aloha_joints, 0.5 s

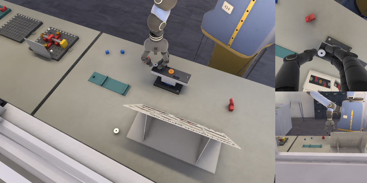R joints 132 27 -123 120 -62 26 43, 645 -91 971, 0 0 -100, -71 70 0, 24, tips 0 -24 177, 15 23 178, -15 22 178. Torso joints 553. Base. Camera 1088 376 1746, -29 -44 -85, -77 63 -6
[2.299, 0.464, -2.139, 2.091, -1.081, 0.449, 0.759, 0.16, 0.000, -0.024, 0.177, 0.015, 0.023, 0.178, -0.015, 0.022, 0.178, 0.553, 0.000, 0.000, 0.000]

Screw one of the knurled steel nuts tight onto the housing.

[2.349, 0.431, -2.210, 2.098, -1.003, 0.457, -0.181, 0.16, 0.000, -0.024, 0.177, 0.015, 0.023, 0.178, -0.015, 0.022, 0.179, 0.553, 0.000, 0.000, 0.000]
